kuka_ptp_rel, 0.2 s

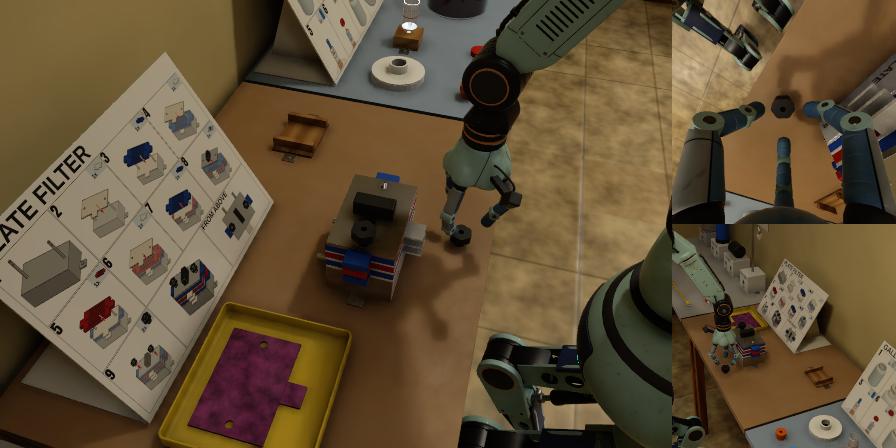R joints 4 -3 142 2 29 -18, 259 -18 65, 1 0 -100, 97 23 1, 50, tips 0 -33 146, 29 17 146, -29 17 146. Torso joints 147. Camera 177 647 707, 29 -63 -72, -91 -42 0

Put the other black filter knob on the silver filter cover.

PTP_REL {A1 0.27, A2 2.51, A3 0.65, A4 0.33, A5 -3.13, A6 -1.14}
GRIP(50.4)
